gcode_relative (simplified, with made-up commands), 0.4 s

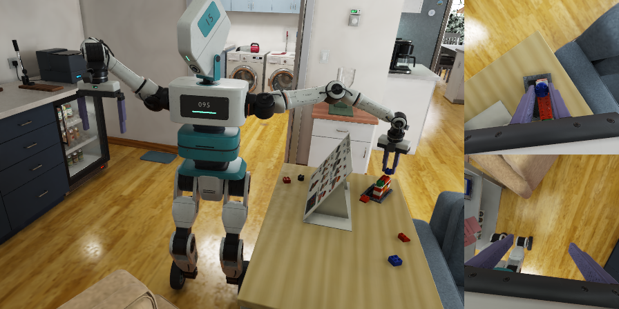R 407 -303 394, 0 0 -100, 0 -100 0, 128. L -49 842 116, -15 10 -98, 55 84 0, 30. Base. Camera 1455 296 812, -90 -12 -41, -15 99 3

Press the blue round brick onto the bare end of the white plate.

T2 G91 G1 X0.8 Y-0.1 Z-18.8 A0.0 B0.0 C0.0 S0.0
